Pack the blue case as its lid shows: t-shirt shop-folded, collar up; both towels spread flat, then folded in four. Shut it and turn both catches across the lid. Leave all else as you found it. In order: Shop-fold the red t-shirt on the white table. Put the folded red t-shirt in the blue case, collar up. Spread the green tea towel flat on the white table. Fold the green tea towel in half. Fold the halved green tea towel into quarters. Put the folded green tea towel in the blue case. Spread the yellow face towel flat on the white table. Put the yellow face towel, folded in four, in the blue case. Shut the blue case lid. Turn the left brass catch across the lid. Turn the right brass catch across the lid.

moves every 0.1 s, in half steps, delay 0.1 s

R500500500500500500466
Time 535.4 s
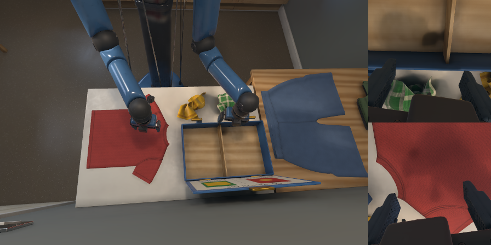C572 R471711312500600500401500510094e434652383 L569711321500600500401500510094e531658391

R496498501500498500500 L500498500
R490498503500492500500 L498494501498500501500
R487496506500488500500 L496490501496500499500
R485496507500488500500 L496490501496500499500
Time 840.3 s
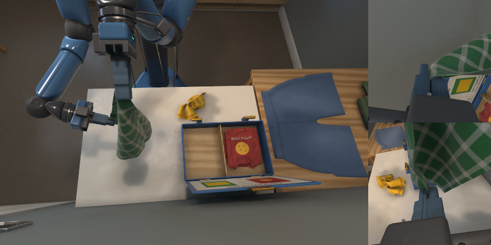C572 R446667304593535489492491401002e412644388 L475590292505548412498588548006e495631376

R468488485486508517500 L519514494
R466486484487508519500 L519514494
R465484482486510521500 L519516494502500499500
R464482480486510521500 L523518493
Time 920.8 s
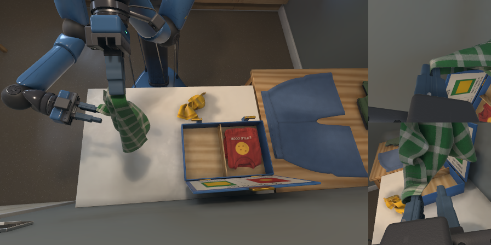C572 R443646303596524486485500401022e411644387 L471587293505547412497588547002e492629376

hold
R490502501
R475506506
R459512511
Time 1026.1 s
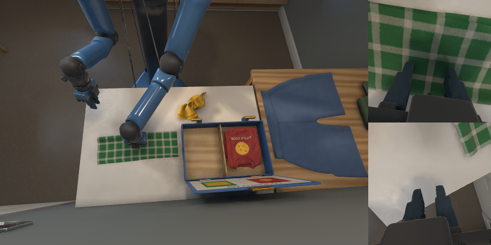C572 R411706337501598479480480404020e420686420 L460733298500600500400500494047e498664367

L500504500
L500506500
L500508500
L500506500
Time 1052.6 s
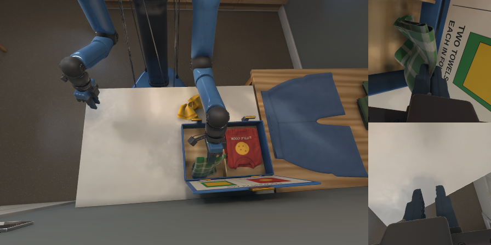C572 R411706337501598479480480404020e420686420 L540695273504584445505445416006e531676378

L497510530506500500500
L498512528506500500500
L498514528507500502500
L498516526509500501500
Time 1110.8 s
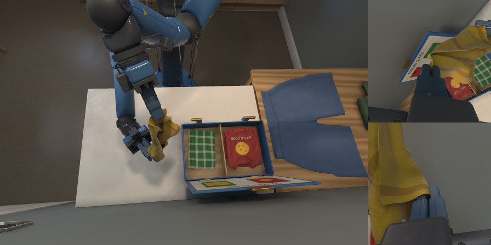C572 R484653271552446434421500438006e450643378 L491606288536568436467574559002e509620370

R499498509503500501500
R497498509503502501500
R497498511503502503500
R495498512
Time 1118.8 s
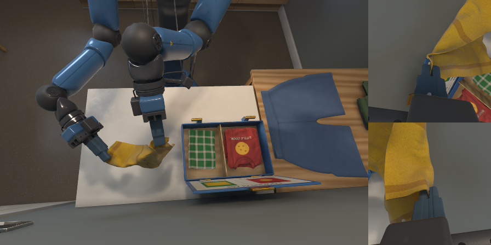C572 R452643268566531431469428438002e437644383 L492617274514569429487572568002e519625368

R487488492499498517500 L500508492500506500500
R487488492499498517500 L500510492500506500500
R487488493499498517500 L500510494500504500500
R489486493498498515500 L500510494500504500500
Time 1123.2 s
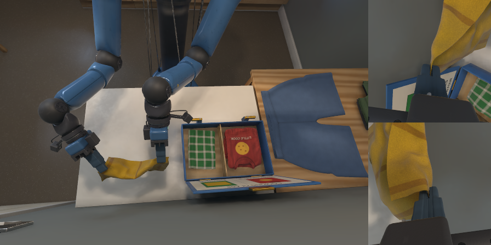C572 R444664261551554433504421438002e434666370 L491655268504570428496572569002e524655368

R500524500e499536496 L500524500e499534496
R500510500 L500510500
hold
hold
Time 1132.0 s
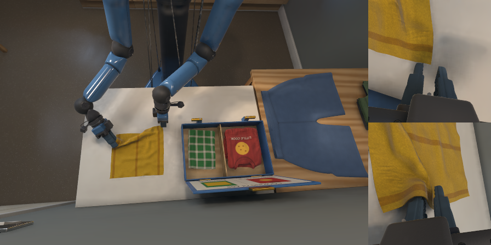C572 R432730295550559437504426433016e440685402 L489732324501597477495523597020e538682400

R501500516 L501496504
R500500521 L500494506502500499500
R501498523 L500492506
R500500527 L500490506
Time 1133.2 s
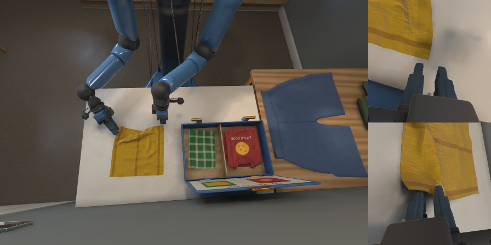C572 R432730312549560437504427432016e447686415 L488725326502598479495521598020e537681399

R494498527503502503500 L494476495
R495496516508504504500 L494478495
R494494506513504507500 L494478494503500501500
R492492502516506510500 L495480489
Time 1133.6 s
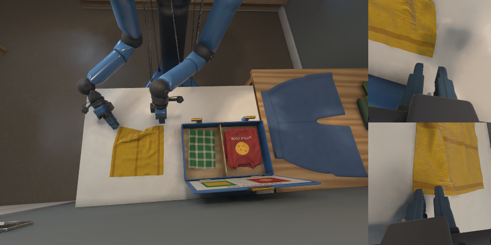C572 R430730318546564438504429430016e450686419 L487719325502598479495521598020e536681397

R492486500516508512500 L496484487
R492478502518508511500 L496486487502500499500
R492474502518506511500 L495484485
R494472502516506510500 L495486483
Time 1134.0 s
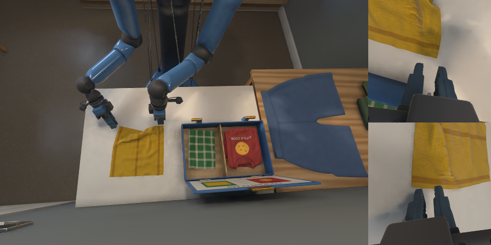C572 R428727319538574445505439421016e450686418 L486715323501598481495520598020e534679394

R494470500515506508500 L495488483502500499500
R494470500515506508500 L497490482
R494472502513504508500 L497492482
R496474501511504507500 L495494485
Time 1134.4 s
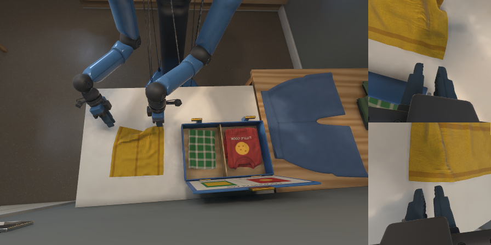C572 R427720319530583453505449414016e448686416 L485713319502598482495518598020e531677390

R496474501511504507500 L496494487
R496478501508504506500 L496494489501500502500
R496482499506502505500 L497496490
R498490501 L499498496502500499500
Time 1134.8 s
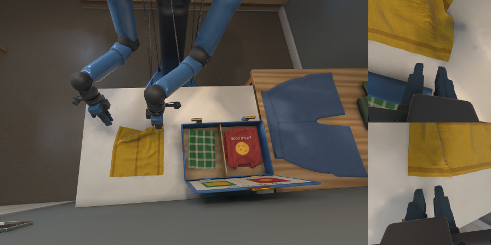C572 R426715319524588458505456410016e446686413 L484712316501598482495518598020e530676387

R500496500502500499500
L500500500
hold
R500500500500500500493 L500500500500500500492
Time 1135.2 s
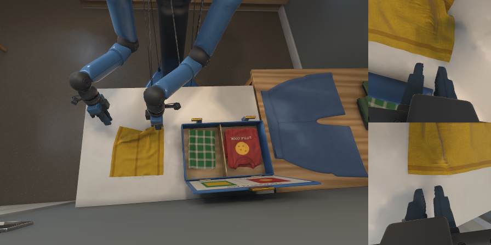C572 R426714319523589460505458409016e446686411 L484712315501599483495517598020e529675386

R504506499503500501500 L500504500
R506512500506500505500 L501512502503500501500
R508516500510502505495 L501520504
R510520497513502507497 L501522504504500501500
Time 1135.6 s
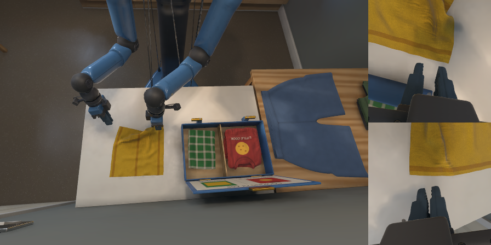C572 R427716319521590463506461408004e446686411 L484713315501599484495516599016e529675386

R511524496513502508497 L501526504506500500495
R514526498515502508500 L501530504506500500500
R515530500518502509500 L499532504506500500497
R514530498518502509500 L499534504506500500500
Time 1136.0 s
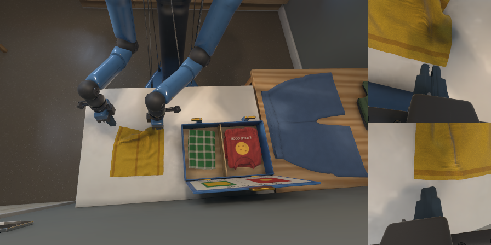C572 R429721319515595473506472404000e445686408 L484720316501599488494512599000e530675386

R514530498516502510500 L501534504506500500500
R516530497518502511500 L501534504506500500500
R516528497518502509500 L499532504506500500500
R514526498515502508500 L499530504504500501500
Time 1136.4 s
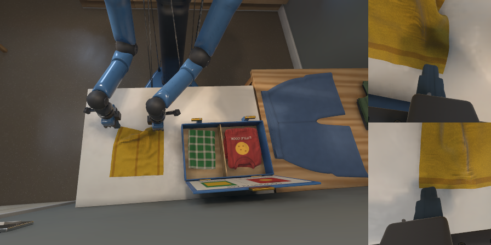C572 R433728318507599486506485401000e445685404 L484727317501600493494507600000e530675386

R512524498513500508500 L501526504504500501500
R510520499513500507500 L501524504504500501500
R508516500510502505500 L499518504504500501500
R506512498508502504500 L501514502
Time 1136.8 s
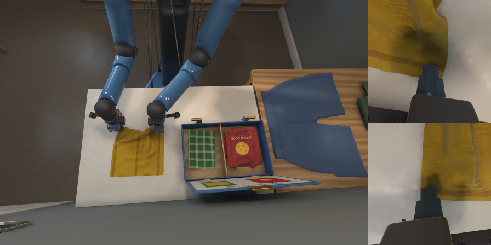C572 R435733318502600496506496400000e445684399 L484733318501600497494503600000e530674385

L500508500
R501502502
R501500502
hold
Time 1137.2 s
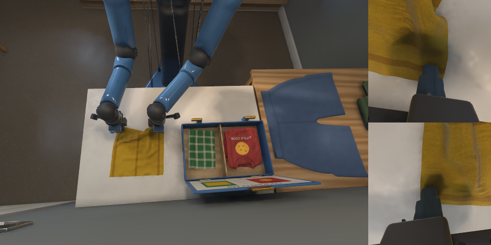C572 R436735317500600498506498400000e445684397 L484735318500600498494502600000e530674384

hold
R500502500 L501502502
L501504502
R500504500 L500504500
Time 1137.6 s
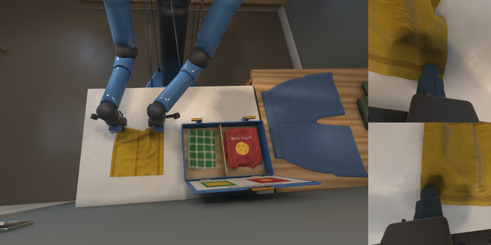C572 R436735317500600498506498400000e445684397 L484735318500600498494502600000e530674385

R500504500 L500502500
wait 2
L500500500
R496502501 L500502500
R492504500 L500504500
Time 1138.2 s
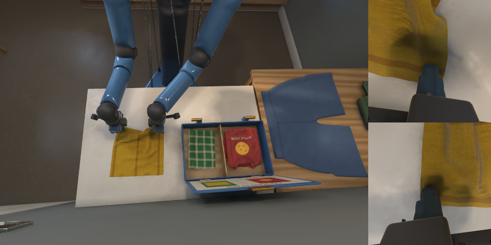C572 R436735317500600498506498400000e445684397 L484736318501600498494502600000e530674385

R490504501 L503504501
R490504501
R489504499
R489504499 L501504502502500499500
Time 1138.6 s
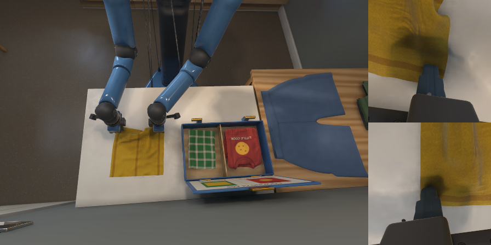C572 R434736317501600498506498400000e445684397 L484736318500600497494503600000e530674385

R490504501
R490502501 L501506502
R488502502
R487504500 L501504504
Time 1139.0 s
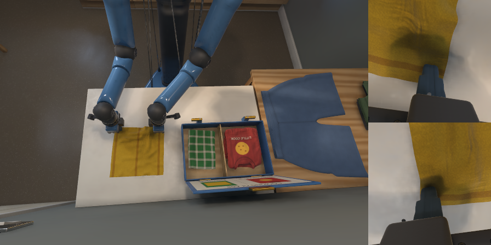C572 R432736317501600498506498400000e445684397 L484736318500600498494502600000e530674384

R489502499
R489502499
R489504499 L503504501
R489504499
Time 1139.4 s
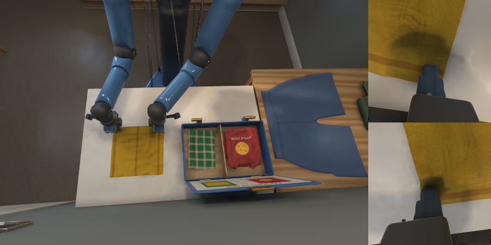C572 R430736317501600498506498400000e444684397 L484736318500600498494502600000e530674385

hold
hold
R498504501501500502500
hold
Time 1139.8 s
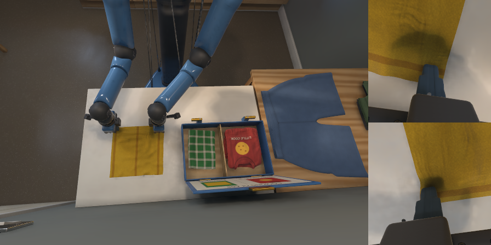C572 R429736317501600498506498400000e444684397 L484736318500600498494502600000e530674385

R498502501 L501502502
R498496501 L501496502
R498488501 L503488501
R499478496 L501478497
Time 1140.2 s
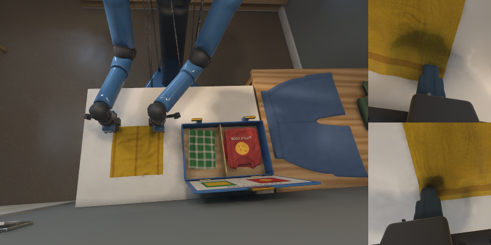C572 R428735318500600498506498400000e444684397 L484735319501600498494502600000e530675385

R500474494 L501474496
R501482497 L501482496
R502494499
hold
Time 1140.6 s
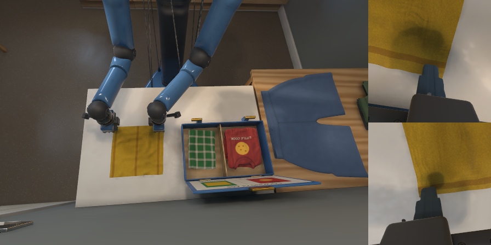C572 R428731317500600498506498400000e444684396 L485731318500600498494502600000e530674384

hold
R503494495501500502540 L497494497500500500540
R505486488503500501540 L495486489500500500540
R507480483502500499540 L493478483500500500540
R508476479500500500540 L492474480503500501540
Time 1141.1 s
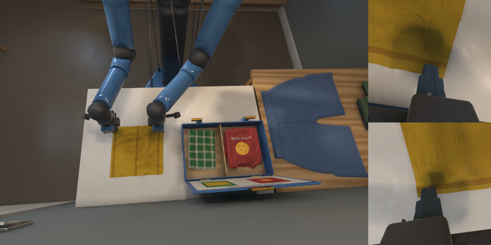C572 R429730316499600499506499400000e444683394 L484730317501600498494502600000e529674383

R511474474500500500540 L490474474503500501540
R513476469502500499534 L489476470502500499537
R513482467 L488480468
R513488462 L487488466
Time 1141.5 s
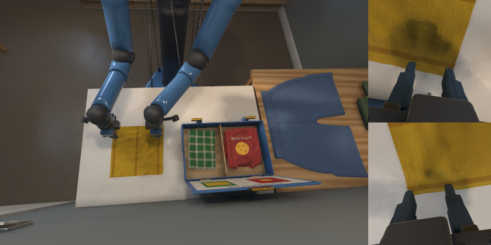C572 R431724310499600500506500400051e443681387 L482724311500600500494500600048e526669378

R515494460 L488494462
R515498460 L489498459
R513500460 L490498461
R510500459 L489498464
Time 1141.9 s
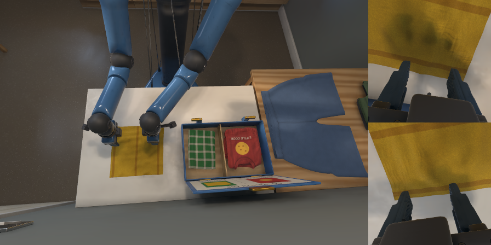C572 R434723301500600500506500400056e443678379 L479723303501600500494500600056e522663370

R510498463 L489498466
R509498468 L492500469
R508500472 L494500475
R506500479 L496498480
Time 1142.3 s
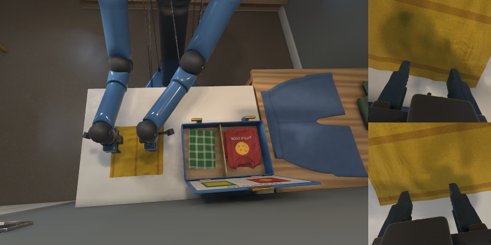C572 R436723293500600500506500400056e444675372 L477723295501600500494500600056e519655363

R503500491 L498498488
R501498497
hold
hold
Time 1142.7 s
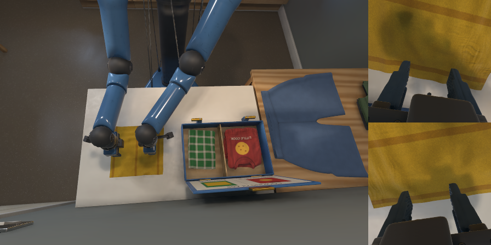C572 R437723290500600500506500400056e444673369 L477723292500600500494500600056e518651360

hold
hold
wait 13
R500508500 L500508500
R500516500 L500516500
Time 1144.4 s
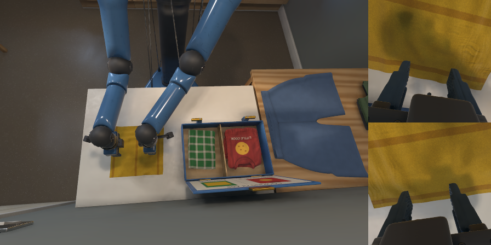C572 R437723290500600500506500400056e444673369 L477723293500600500494500600056e518651360

R500524500 L500524500
R500530500 L500530500
R500534500 L499534498
R500532500 L499532496
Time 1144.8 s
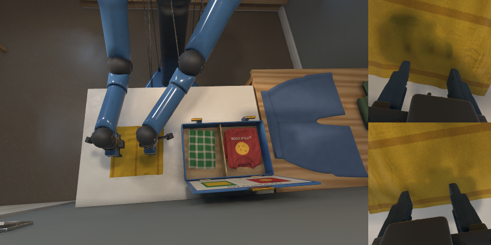C572 R437728290500600500506500400056e444674370 L477728293501600500494500600056e517649358

R500526500 L501526497
R500520500 L503518501e485446471
R500510500 Le490460480
hold
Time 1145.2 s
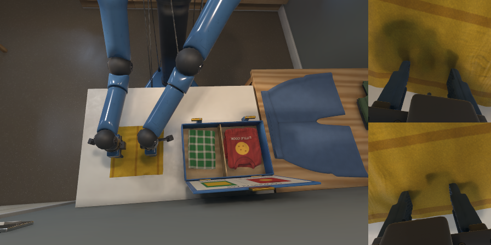C572 R437734290500600500506500400056e444673370 L477734292501600500494500600056e513638353

L500500500
hold
hold
hold
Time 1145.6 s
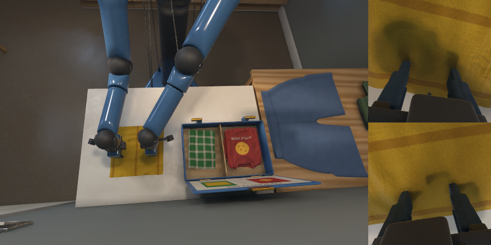C572 R437735290500600500506500400056e444673370 L477735292500600500494500600056e513637352

hold
R500502500 L501500502
R500504500 L501502502
R500506500 L501504502
R500508500
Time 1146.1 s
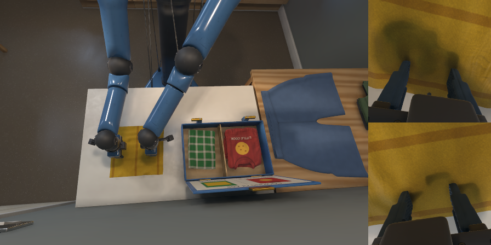C572 R437735290500600500506500400056e444673370 L477735292500600500494500600056e513637352

hold
R501506502
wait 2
R501506502500500500492 L500500500500500500492
R501508502
hold
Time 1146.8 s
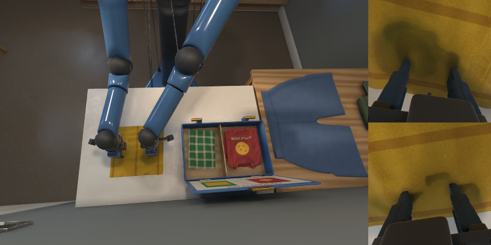C572 R437736290500600500506500400056e444673369 L477735293500600500494500600056e513638352

hold
R500508500502500499492
R500508500500500500492 L499500498500500500492
R501508502500500500492
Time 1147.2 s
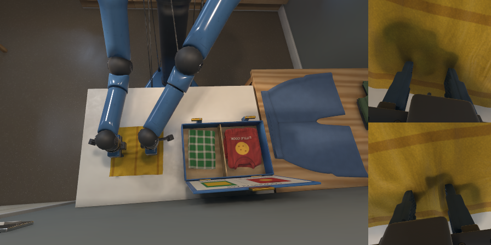C572 R437736290500600500506500400044e444673369 L477735293500600500494500600048e513638352

R501508504500500500492 L500500500500500500492
R501508502500500500492
R501508502502500499492 L499500498500500500492
R501508502502500499492 L499500498
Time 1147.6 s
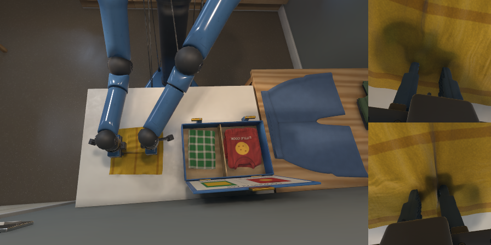C572 R437736290500600500506500400029e444673369 L477735293500600500494500600032e513637352

R501510502500500500492 L500500500502500499492
R499510503500500500492 L500500500
R499510503500500500493 L499500498500500500493
R499508503501500502495 L499502498
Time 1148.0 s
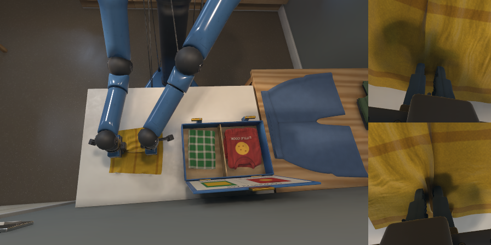C572 R437736290500600500506500400013e444673369 L477735293500600500494500600016e513638352

R501510502503500501496 L499502498500500500497
R501510502502500499497
L500502500
hold
